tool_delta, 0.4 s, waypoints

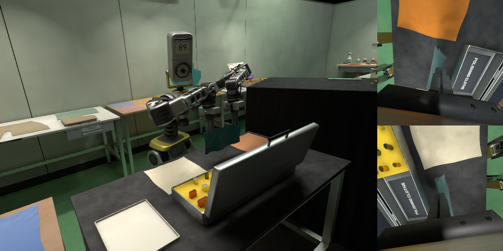R 91 373 1039, 6 99 -9, -58 10 81, 2. L 230 372 1138, 6 99 -9, 59 -11 -80, 2. Base. Camera 557, -2 31 95, 100 6 0

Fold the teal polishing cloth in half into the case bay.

R505424500512500499498 L496575500488500499498 B500500500
